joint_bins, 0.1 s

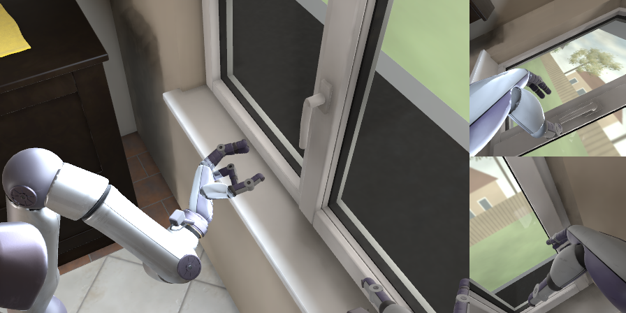R joints -20 -22 115 -60 30 114, 434 -290 1322, 69 57 -45, 66 -75 6, 106, tips 16 -12 136, 28 115 137, 6 116 138, -18 116 134. L joints -44 20 129 52 -88 54, 492 108 1197, 90 -36 26, -38 -93 0, 70, tips 16 -8 137, 26 -94 138, 5 -95 138, -11 -31 88. Camera 43 -357 1948, 44 50 -75, 75 -66 0

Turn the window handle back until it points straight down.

done
